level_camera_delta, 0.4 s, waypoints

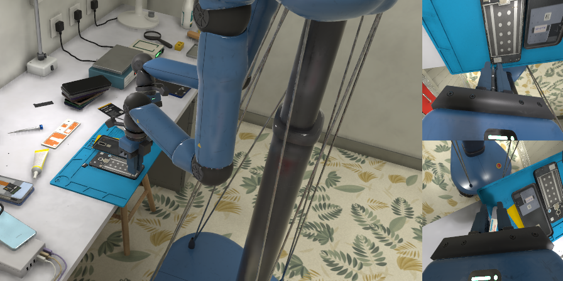R -80 951 1324, 22 88 -42, -52 -26 -81, 22. L -109 941 1107, 0 100 0, 59 0 81, 13. Base. Camera 989, 8 59 80, 99 -13 0

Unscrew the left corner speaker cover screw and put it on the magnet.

R500500500 L500501500500503500487 B500500500
